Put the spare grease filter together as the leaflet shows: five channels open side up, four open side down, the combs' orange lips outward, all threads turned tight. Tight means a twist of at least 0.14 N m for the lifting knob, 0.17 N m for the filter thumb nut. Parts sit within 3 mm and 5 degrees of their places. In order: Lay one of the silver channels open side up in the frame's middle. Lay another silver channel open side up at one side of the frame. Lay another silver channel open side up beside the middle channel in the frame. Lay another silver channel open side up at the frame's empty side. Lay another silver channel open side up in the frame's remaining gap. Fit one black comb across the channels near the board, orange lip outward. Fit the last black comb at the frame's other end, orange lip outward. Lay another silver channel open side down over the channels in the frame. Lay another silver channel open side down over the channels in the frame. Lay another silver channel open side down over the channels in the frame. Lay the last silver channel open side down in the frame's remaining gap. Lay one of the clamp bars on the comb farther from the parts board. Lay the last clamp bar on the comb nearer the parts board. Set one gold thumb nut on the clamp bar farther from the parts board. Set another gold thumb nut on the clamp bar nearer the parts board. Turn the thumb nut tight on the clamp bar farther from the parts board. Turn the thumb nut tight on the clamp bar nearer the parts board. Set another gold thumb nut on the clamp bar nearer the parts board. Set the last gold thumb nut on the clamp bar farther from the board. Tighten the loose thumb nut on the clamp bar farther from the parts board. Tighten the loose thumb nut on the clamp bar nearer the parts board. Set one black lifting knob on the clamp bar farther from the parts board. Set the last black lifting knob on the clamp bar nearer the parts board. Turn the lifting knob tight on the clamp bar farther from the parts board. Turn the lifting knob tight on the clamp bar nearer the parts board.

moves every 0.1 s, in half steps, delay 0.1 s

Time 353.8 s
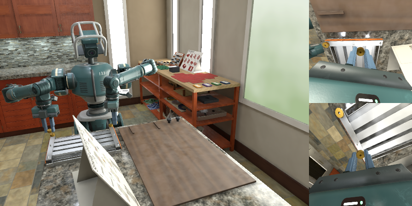C519 R367621505501600500600499510022e305584545 L444622525499600500508500400022e488561585

hold
hold
R504504481 L501506480500490500500
R508510460497502499500 L501514459500478500500
R513516439 L500522434500458500500
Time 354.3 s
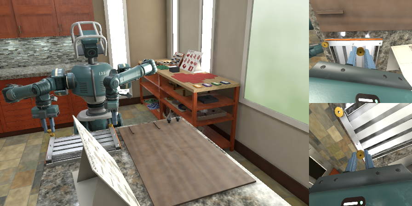C519 R367621504501600500600499510022e305584544 L444623523499600500511500401022e487562584

R515518421 L501528418500440500500
R518520412 L501534412497440499500
R519522409 L502540420497452499500
R517526416 L502542448497472499500
R516530425498500501500 L500540478
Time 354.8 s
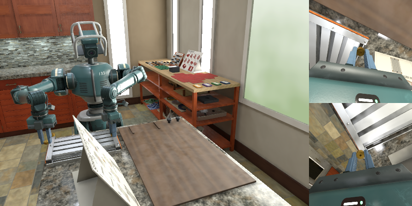C519 R371626483501600500600499509022e322584539 L444631503500600500553501415022e471570573

R510534453 L500524496498498501500
R505536481 L500510500
R500526494 L500500500
hold
hold
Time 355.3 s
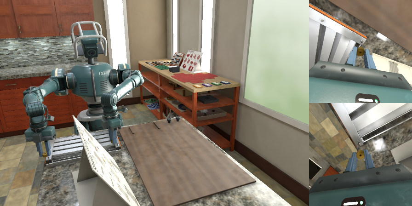C519 R374634472501600499600499509022e336586538 L444637500499600500557500418022e468574572

R501500502
hold
hold
hold
R499502520 L516502513502500499500
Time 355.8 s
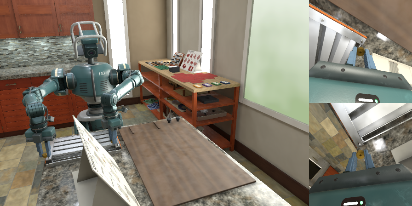C519 R374635472501600499600499509022e336586538 L444636500499600500557500418022e468574572

R499506537 L530506523
R499508530503500501500 L524508519
R501510513 L509510507
R501514502 L502514499
R500516500 L499516498
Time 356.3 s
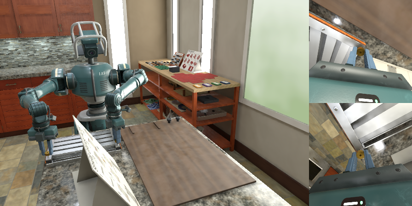C519 R374636478501600500600499509022e329588538 L449638504500600500557500418022e474574574

R500514500 L500516500
R500514500 L500514500
L500510500
R500504500
hold
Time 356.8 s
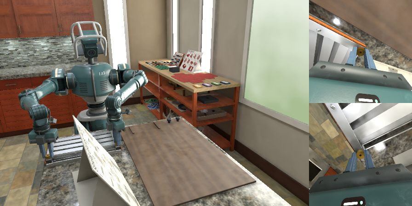C519 R374639478501600500600499509022e329589538 L449641504500600500557500418022e474575573

hold
R500504500500542500500 L499506498500544500500
R500504500500584500500 L499506498500586500500
R500504500500604500500 L500506500501604502500
R500504500500606500500 L498506501501606502500
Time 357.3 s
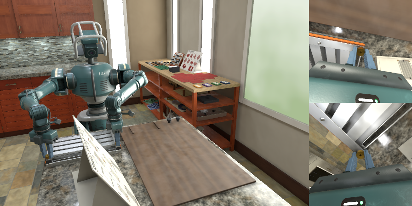C519 R374639478501600500595499470022e329590538 L449641504500600500521500402022e474576573

R500504500500606500500 L498506501500608500500
R500504500500604500500 L498506501500608500500
R500504500500604500500 L498506501501608502500
R500504500500606500500 L498504501501608502500
R500504500500606500500 L498504501501608502500
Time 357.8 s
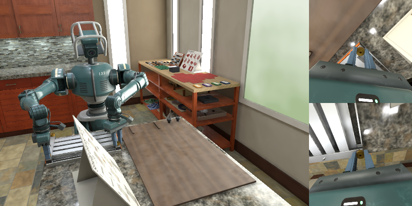C519 R374639478501600500530499404022e329590538 L449641504500600500430500428022e475578573

R500504500500606500500 L498504501501608502500
R500504500501606502500 L498504501500606500500
R500504500501604502500 L498504501500606500500
R500504500500604500500 L498504501503608501500
R500504500500606500500 L498504501502608499500
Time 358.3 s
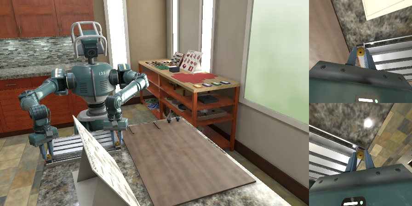C519 R374639478501600500438500421022e329591538 L449641504500600500402500518022e475579573

R500504500500606500500 L500504500500608500500e499500498
R500504500500606500500 L500504500501608502500
R500504500500606500500 L500504500500606500500
R500502500501606502500 L500504500500606500500
R500502500501604502500 L500504500503608501500
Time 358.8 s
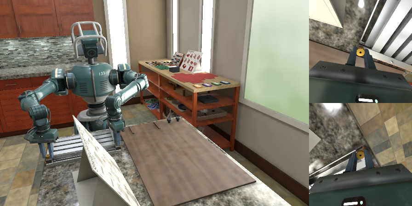C519 R374639478501600499400501507022e328592539 L449641504500600500460500592022e475580573

R500502500500604500500 L500504500501608502500
R500502500500604500500 L500504500500606500500
R500502500500604500500 L500504500500606500500
R500502500500604500500 L500504500500608500500
R500502500500604500500 L500504500500608500500
